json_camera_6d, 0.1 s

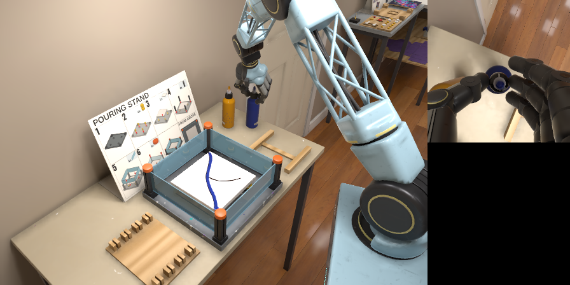R 160 -197 1434, 17 50 85, 94 19 -30, 26, tips 0 -26 176, 30 22 178, 0 24 179, -30 23 178. Base. Camera 897, 0 -78 -62
{"arm": {"position": [0.160, -0.197, 1.434], "rotation": [0.311, -0.845, 0.434, 0.935, 0.192, -0.297], "gripper": 0.026, "thumb": [0.000, -0.026, 0.176], "index": [0.030, 0.022, 0.178], "middle": [0.000, 0.024, 0.179], "ring": [-0.030, 0.023, 0.178]}, "base": [0.000, 0.000, 0.000]}

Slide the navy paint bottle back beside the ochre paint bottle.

{"arm": {"position": [0.160, -0.197, 1.434], "rotation": [0.311, -0.845, 0.434, 0.935, 0.192, -0.297], "gripper": 0.010, "thumb": [0.000, -0.018, 0.173], "index": [0.030, 0.019, 0.177], "middle": [0.000, 0.019, 0.177], "ring": [-0.030, 0.019, 0.177]}, "base": [0.000, 0.000, 0.000]}
